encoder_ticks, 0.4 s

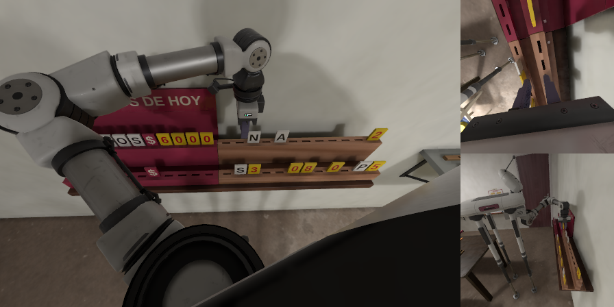R joints -31 110 77 119 66 91 21, 571 -215 1053, 0 0 -100, 93 -37 0, 26. Torso joints 643. Base. Head -23 52. Camera 239 -29 1427, 56 -24 -79, -39 -92 0
1690,3302,2920,3407,2796,3083,2286,26,643,0,0,2048,1787,2642

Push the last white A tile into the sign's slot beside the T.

1881,3298,2952,3311,2812,3097,2193,26,642,0,0,2048,1788,2642
